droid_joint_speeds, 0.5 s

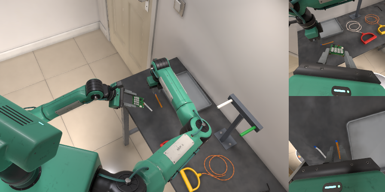R joints 64 32 -69 70 -113 88 1, 706 -254 50, 0 0 -100, 55 -83 0, 18. L joints 39 8 -53 104 -138 65 -20, 550 -160 159, 30 -74 -61, -95 -20 -23, 49. Torso joints 730. Camera -52 -297 1159, 54 8 -84, 21 -98 5

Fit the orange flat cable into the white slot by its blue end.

[-0.01, 0.00, 0.00, -0.01, 0.00, -0.01, -0.01, 0.83, 0.01, -0.05, -0.07, 0.04, -0.26, 0.08, 0.13, 0.65, 0.000]
